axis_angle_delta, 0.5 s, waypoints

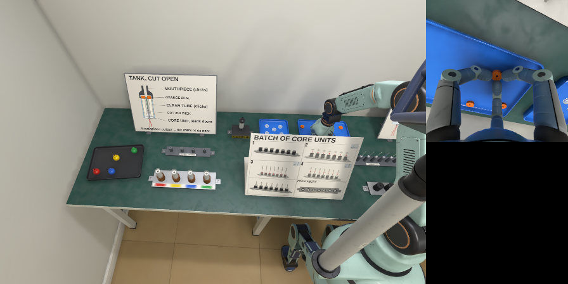R 447 96 16, 0 0 -100, 19 98 0, 14, tips 0 -18 132, 15 9 133, -9 5 132. Base. Camera -206 568 996, 54 3 -84, 4 -100 -2

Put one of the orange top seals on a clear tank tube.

position: 0.6 2.8 5.8; gripper: 0.0; thumb: 0.0 0.2 -0.1; index: -0.4 -0.3 -0.2; middle: 0.3 -0.2 -0.2
